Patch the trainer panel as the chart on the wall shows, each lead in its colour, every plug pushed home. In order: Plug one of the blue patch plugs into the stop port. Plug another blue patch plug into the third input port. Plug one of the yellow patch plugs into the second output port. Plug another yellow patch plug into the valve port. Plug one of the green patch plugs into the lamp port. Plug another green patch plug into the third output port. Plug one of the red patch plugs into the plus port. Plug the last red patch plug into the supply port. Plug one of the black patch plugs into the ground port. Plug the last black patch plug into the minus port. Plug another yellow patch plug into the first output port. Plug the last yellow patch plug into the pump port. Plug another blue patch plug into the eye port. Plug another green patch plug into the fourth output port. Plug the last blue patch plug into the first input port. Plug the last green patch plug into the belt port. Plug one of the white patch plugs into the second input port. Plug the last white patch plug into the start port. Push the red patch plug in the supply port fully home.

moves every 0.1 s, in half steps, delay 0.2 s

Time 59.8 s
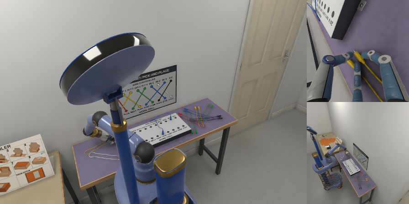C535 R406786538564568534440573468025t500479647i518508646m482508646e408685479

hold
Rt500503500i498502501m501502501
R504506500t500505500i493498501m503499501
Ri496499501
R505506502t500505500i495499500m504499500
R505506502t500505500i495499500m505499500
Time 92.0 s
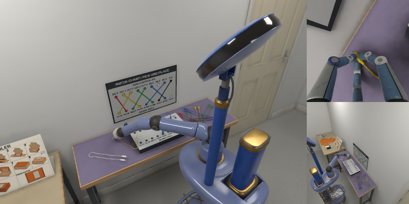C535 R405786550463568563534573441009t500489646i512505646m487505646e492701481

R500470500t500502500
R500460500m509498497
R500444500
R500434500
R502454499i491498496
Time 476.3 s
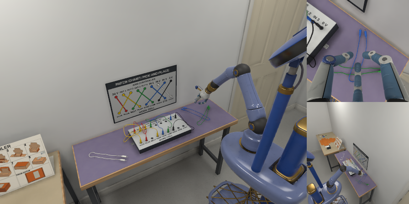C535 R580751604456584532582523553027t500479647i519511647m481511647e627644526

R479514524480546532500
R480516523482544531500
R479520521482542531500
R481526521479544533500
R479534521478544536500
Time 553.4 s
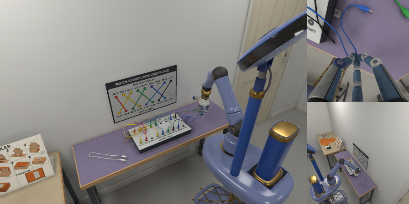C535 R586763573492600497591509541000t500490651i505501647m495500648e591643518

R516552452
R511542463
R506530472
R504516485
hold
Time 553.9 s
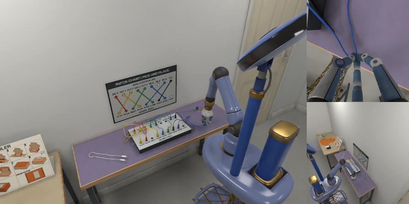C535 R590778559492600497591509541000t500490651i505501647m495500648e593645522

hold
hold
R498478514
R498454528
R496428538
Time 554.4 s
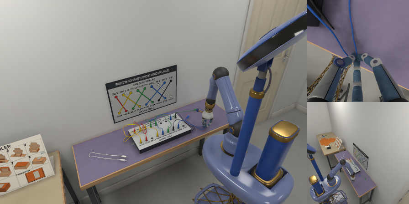C535 R591780558492600496591509541000t500490651i505501647m495500648e594646523

R494414546
R494406550
R494406550
R493408548
R495410547
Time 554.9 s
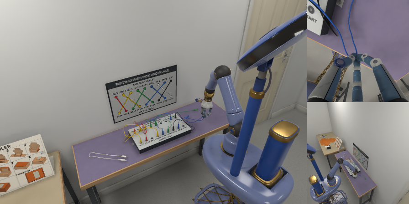C535 R589762568492600497591509541000t500490651i505501647m495500648e593640515

R495418543
R496426538
R497438530
R497448521
R498462514
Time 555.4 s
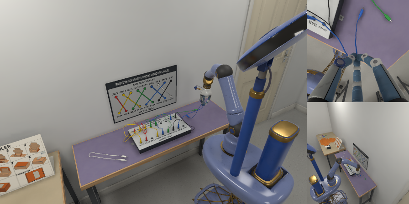C535 R588738580492600497591509541000t500490651i505501647m495500648e594637511

R503474510
R508486503
R513496498
R519512488
R525526483
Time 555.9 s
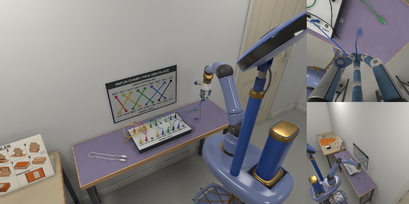C535 R588731582492600496591509541000t500490651i505501647m495500648e595636510

R530542476
R532556470
R534570465
R534580461
R532586457
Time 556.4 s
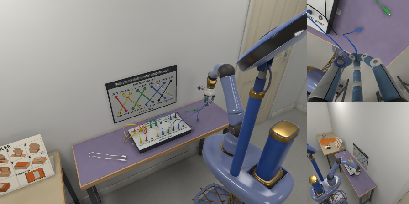C535 R595739577492600496591509541000t500490651i505501647m495500648e597635510

R529590456
R529590459
R526588462
R521578470
R517570476
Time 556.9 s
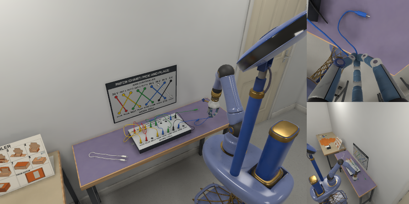C535 R603765566492600496591509541000t500490651i505501647m495500649e599639516

R512560483
R508546489
R506526495
hold
hold
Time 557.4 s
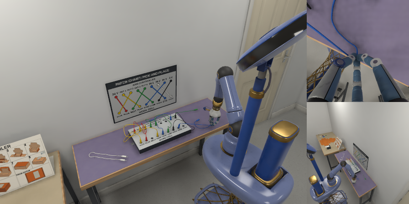C535 R606780561492600496591509541000t500490651i505501647m495500649e601646525

hold
R505500502
R503502501t500518491i488495493m515495491
R496510500t500506494i498501497m504501495
R487516500t500489496i513509500m488510498
R482516500t500483497i520513500m481514498
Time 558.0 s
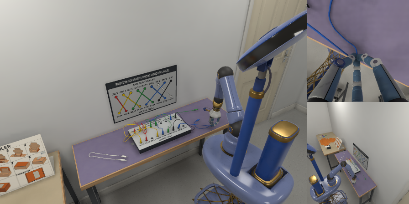C535 R606781560492600496591509540000t500490651i505501647m495500649e602647526

R479514499t500481497i520512501m482513500
R482510500t500486498i512507501
R487506500t500495499
R491502500t500501500i501501500m498501500
hold
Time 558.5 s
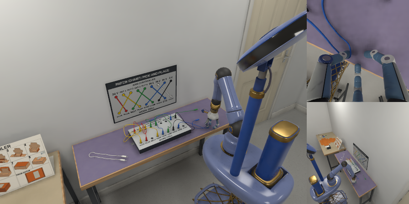C535 R602785560492600496591509540040t500470646i524514646m477513647e600649528

hold
hold
hold
R500492500
R497478499
R493458499
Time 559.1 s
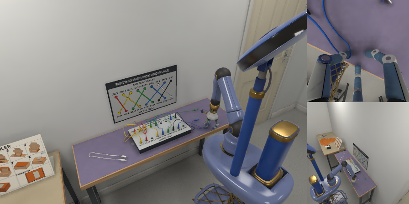C535 R601786560492600496591509541042t500471646i525514646m475514647e599650528

R488438499
R489436501
R494462501
R498488501
hold
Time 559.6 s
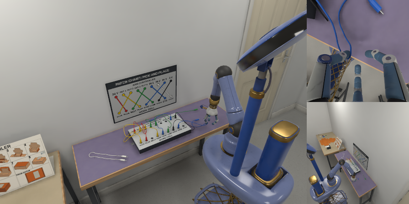C535 R598773560492600497591509541042t500471646i525514646m475514647e597642520

hold
hold
hold
hold
R488498495t500503500i497498500m503498500
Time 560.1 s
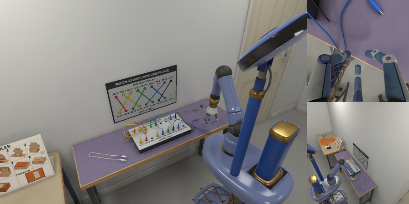C535 R598772560492600496591509541042t500471646i525514646m475514647e596642519

R479494490t500504500i496498500m504498500
R474480488i496498500m504498500
R474462488t500504500i496498500m504498500
R477440489t500504500i496498500m504498500
R480424492t500504500i497498500m503498500
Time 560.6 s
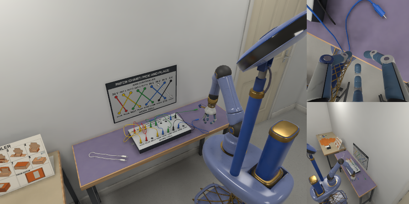C535 R595771558492600497591509541035t500475646i522513646m478513647e595640516

R475404495500496500500t500502499i496497498m504497498
R462394496500488500500t500501500i499499500m501499500
R428414496501478497500t500501500i497498499m503498499
R394446493502472495500t500504499i494497498m506497498
R371474493504468494500t500500501i501501501m499501501
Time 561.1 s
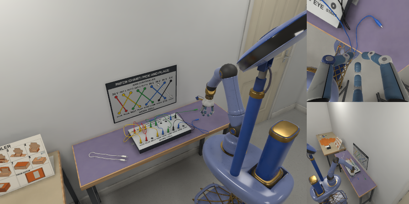C535 R586747556492600497588508546024t500479646i517510646m483510646e596630500

R367492493503470496500
R369508492503470496500
R370522491503468496500
R379546491504468498500
R395568492502470499500
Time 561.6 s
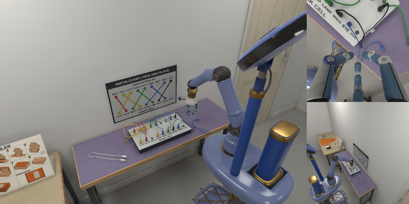C535 R553743554498600499573502569025t500480647i518510647m482510647e585632496

R431580496502478499500
R465580497502486499500
R488564499
R498546501
R501524502
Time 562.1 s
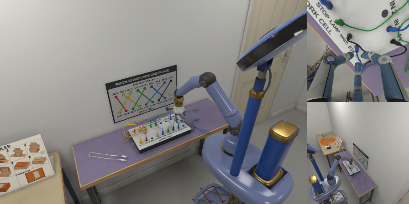C535 R534761552501600500558500582025t500479647i518511647m482510647e569643502

hold
R502502499501500502500
hold
R500500500
hold
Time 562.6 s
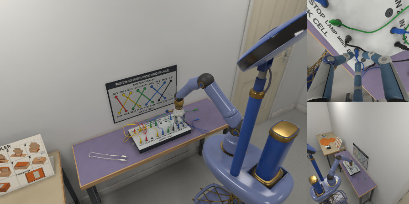C535 R534765552500600500558500582025t500479647i518511647m482511647e567646505

Rm500499500
hold
R500502500
R501510497
R500516496
R500512496
hold
Rm500501500
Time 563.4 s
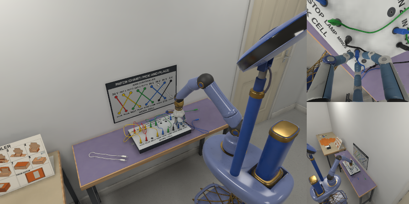C535 R534767552500600500558500582025t500479647i518511647m482510647e567646505

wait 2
Rt500506500i495497500m505497500
R500498500
Rt500506500
Rt500506500i495497500m505497500
Rt500506500i495497500m505497500
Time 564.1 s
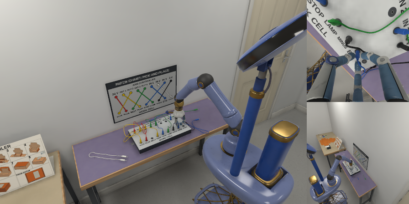C535 R534767552500600500558500582016t500485647i514509647m486508647e566646505

Rt500506500i495497500m505497500
Rt500502499i495497499m505497499
R501502502t500500499i495497499m505497499
Rt500504498i496497498m504497498
R500502500t500510496i490494494m511494494
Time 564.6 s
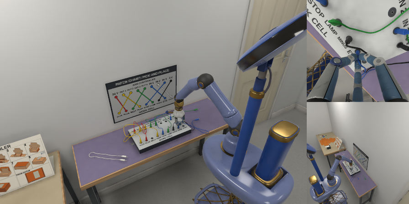C535 R534767552500600500558500582005t500490647i509505647m491505647e566646505

R499504498t500515493i484491489m517491489
R500506500t500516491i482490487m518490487
R500510500
R500512500t500515492
R500516500i483490488
R502518499
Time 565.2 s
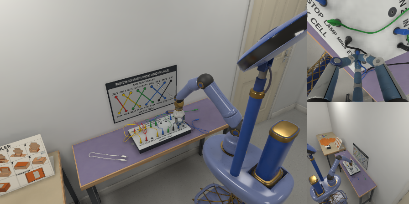C535 R534768552500600500558500582001t500492646i507505646m492505646e566647505

hold
hold
hold
hold
hold
R501510502t500512493i486491490m515491490
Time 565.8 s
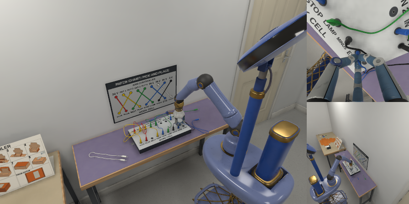C535 R534769552500600500558500582001t500492646i507505646m493505646e566647506

R501506502t500502497i496497496m505497496
R501504502t500491500i507504500m493504500
R500502500t500487501i511506501m489506501
R500496500t500487501i512507502m489507501
R500490500t500493500i508505501m493504501
R500480500t500498500i503502501
R500470500t500501500
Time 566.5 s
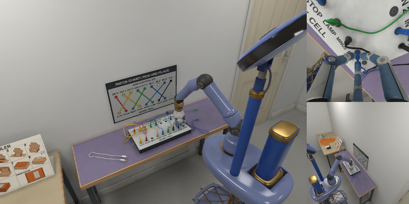C535 R534769552500600500558500582022t500480647i516509646m484509646e566647506

R500454500
R501442502500498500500
R504436504500486496500
R509438509502470490500
R512452514501456484500
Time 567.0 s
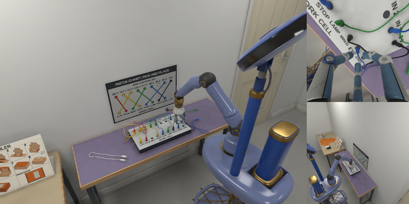C535 R534759552500600500557500582027t500479646i519511647m481511646e569643502

R513470518501446479500
R515484521498444479500
R518490522498444479500
R521492523496444479500
R521494523494446479500
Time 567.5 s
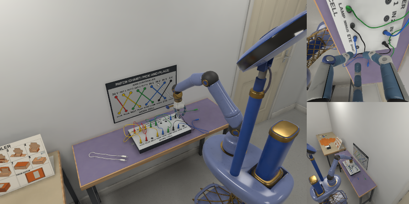C535 R537748556513599503520494598027t500479646i519511647m481511646e571641500

R521496523493448477500
R521498525491448478500
R521500525488448477500
R522502527486448476500
R524504526486448476500
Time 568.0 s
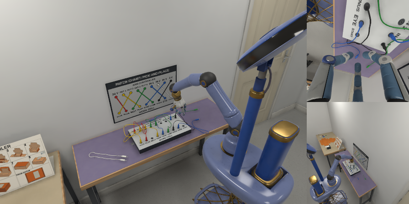C535 R543747562527596508475499597027t500479646i519511647m481511646e569644504

R524504526486448476500
R524508526483448475500
R524510526480450474500
R524514526478452473500
R524516526478452473500
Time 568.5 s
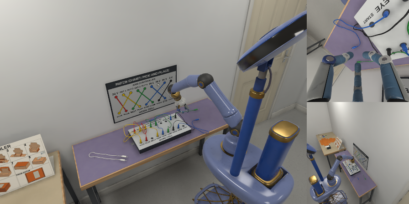C535 R550747569544589513432523570027t500479646i519511647m481511646e567649509

R524520526475452472500
R523524524475454472500
R524532521473456473500
R526540521473458473500
R528556520470458472500
